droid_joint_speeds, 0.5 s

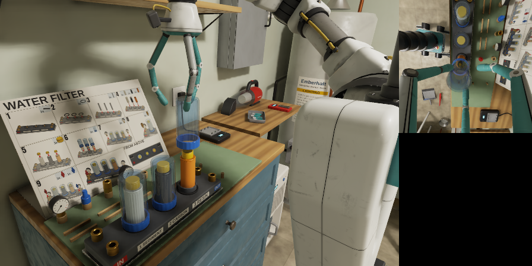R joints 127 28 -92 101 -59 97 -86, 398 -6 278, 2 1 -100, 94 -34 1, 60, tips 0 -36 200, 30 17 199, -32 19 199. Torso joints 323. Base. Camera -37 363 433, 66 -65 -38, -70 -71 2

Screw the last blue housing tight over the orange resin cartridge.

[-0.08, 0.02, -0.07, 0.13, -0.09, -0.13, 0.06, 0.68, 0.000, 0.000, 0.000, 0.000, 0.000, 0.000, 0.000, 0.000, 0.000, 0.000, 0.000, 0.000, 0.000]
